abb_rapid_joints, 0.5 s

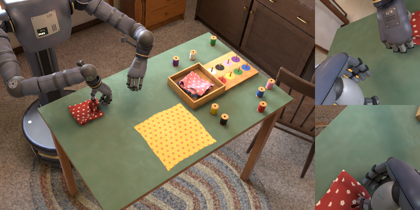R joints 70 9 -69 81 74 -87 -23, 510 42 38, -1 -34 -94, 1 94 -34, 24, tips 15 27 124, 21 66 125, 4 66 126, -13 67 122, -28 69 109. L joints 54 36 -29 91 73 -93 -23, 577 205 125, -3 3 -100, -53 85 4, 41, tips 15 -19 124, 21 -75 126, 4 -75 125, -13 -75 122, -28 -77 109. Torso joints 640. Base. Camera 1554 -437 1310, -51 42 -75, 59 81 4
T_ROB_R: MoveAbsJ [69.7,9.2,-69.3,80.6,74.1,-86.9,-23.4], vmax, fine, tool0;
T_ROB_R: g_MoveTo 24.2;
T_ROB_R: Set_thumb [15.2,27.0,124.4];
T_ROB_R: Set_index [20.9,66.2,125.2];
T_ROB_R: Set_middle [3.9,66.2,125.5];
T_ROB_R: Set_ring [-12.6,67.2,121.8];
T_ROB_R: Set_little [-27.6,69.1,109.4];
T_ROB_L: MoveAbsJ [54.3,35.8,-28.7,91.4,72.6,-92.8,-23.5], vmax, fine, tool0;
T_ROB_L: g_MoveTo 41.1;
T_ROB_L: Set_thumb [15.0,-18.7,124.4];
T_ROB_L: Set_index [20.8,-74.8,125.7];
T_ROB_L: Set_middle [3.7,-74.8,125.1];
T_ROB_L: Set_ring [-12.6,-75.3,121.9];
T_ROB_L: Set_little [-27.9,-76.6,109.4];
Set_torso [640.2];
Set_base [0.0,0.0,0.0];

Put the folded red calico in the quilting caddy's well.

T_ROB_R: MoveAbsJ [68.8,9.9,-65.4,82.4,76.2,-83.8,-23.9], vmax, fine, tool0;
T_ROB_R: g_MoveTo 24.3;
T_ROB_R: Set_thumb [15.2,26.4,124.5];
T_ROB_R: Set_index [21.0,67.1,125.2];
T_ROB_R: Set_middle [3.9,66.4,125.6];
T_ROB_R: Set_ring [-12.5,67.2,121.7];
T_ROB_R: Set_little [-27.8,68.7,109.1];
T_ROB_L: g_MoveTo 41.4;
T_ROB_L: Set_thumb [15.1,-18.5,124.5];
T_ROB_L: Set_index [20.8,-74.8,125.6];
T_ROB_L: Set_middle [3.8,-74.9,125.0];
T_ROB_L: Set_ring [-12.6,-74.6,121.8];
T_ROB_L: Set_little [-27.9,-76.0,109.4];
Set_base [0.1,0.0,0.0];
